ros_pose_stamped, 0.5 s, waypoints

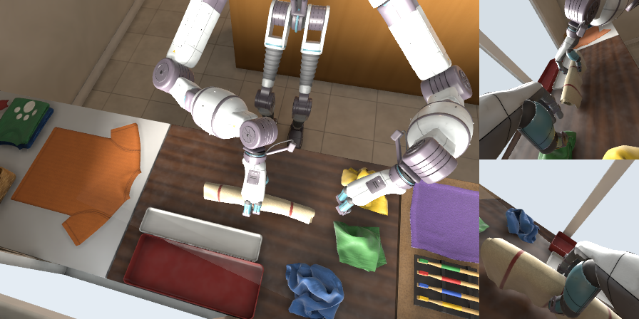R 798 28 875, 5 -1 -100, 100 1 5, 43, tips 21 21 154, 30 85 155, 6 84 155. L 752 313 942, 0 1 -100, -58 81 1, 30, tips 22 -33 153, 30 -84 155, 6 -83 155. Base. Camera 1101 118 1812, -42 -17 -89, -26 96 -7
right_pose: {position: {x: 0.7980, y: 0.0285, z: 0.8747}, orientation: {x: 0.705, y: 0.709, z: 0.015, w: 0.019}}
right_gripper: {position: 0.0430}
right_thumb: {thumb_x: 0.0210, thumb_y: 0.0211, thumb_z: 0.1535}
right_index: {index_x: 0.0297, index_y: 0.0845, index_z: 0.1549}
right_middle: {middle_x: 0.0057, middle_y: 0.0844, middle_z: 0.1549}
left_pose: {position: {x: 0.7519, y: 0.3128, z: 0.9423}, orientation: {x: -0.307, y: 0.952, z: 0.004, w: 0.002}}
left_gripper: {position: 0.0303}
left_thumb: {thumb_x: 0.0215, thumb_y: -0.0326, thumb_z: 0.1531}
left_index: {index_x: 0.0298, index_y: -0.0835, index_z: 0.1545}
left_middle: {middle_x: 0.0060, middle_y: -0.0830, middle_z: 0.1546}
base: {forward: 0.0000, left: 0.0000, turn_left: 0.000}

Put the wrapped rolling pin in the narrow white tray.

right_pose: {position: {x: 0.8292, y: -0.0181, z: 0.8920}, orientation: {x: 0.705, y: 0.709, z: 0.007, w: 0.007}}
right_gripper: {position: 0.0282}
right_thumb: {thumb_x: 0.0244, thumb_y: 0.0592, thumb_z: 0.1435}
right_index: {index_x: 0.0293, index_y: 0.0604, index_z: 0.1469}
right_middle: {middle_x: 0.0062, middle_y: 0.0714, middle_z: 0.1499}
left_pose: {position: {x: 0.7516, y: 0.3125, z: 0.9427}, orientation: {x: -0.307, y: 0.952, z: 0.005, w: 0.002}}
left_gripper: {position: 0.0305}
left_thumb: {thumb_x: 0.0214, thumb_y: -0.0323, thumb_z: 0.1531}
left_index: {index_x: 0.0299, index_y: -0.0834, index_z: 0.1545}
left_middle: {middle_x: 0.0060, middle_y: -0.0829, middle_z: 0.1546}
base: {forward: 0.0001, left: 0.0000, turn_left: 0.000}
